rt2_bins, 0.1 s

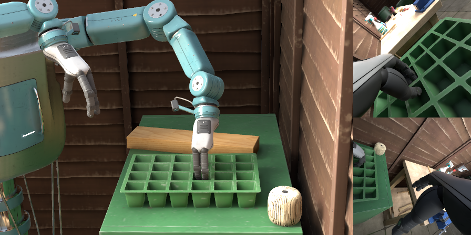R 486 24 1170, 0 0 -100, 100 0 0, 96, tips 15 -12 123, 21 106 124, 4 106 125. L 597 284 945, 0 0 -100, -71 71 0, 15, tips 15 -32 125, 21 -63 125, 4 -62 125. Camera 1583 -609 1594, -72 60 -35, 65 76 -4

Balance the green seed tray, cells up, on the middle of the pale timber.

0 128 128 128 128 128 128 0 128 128 128 128 128 128 128 128 128 128 129 127 128 128 128 237 128 127 128 128 130 128 128 129 128
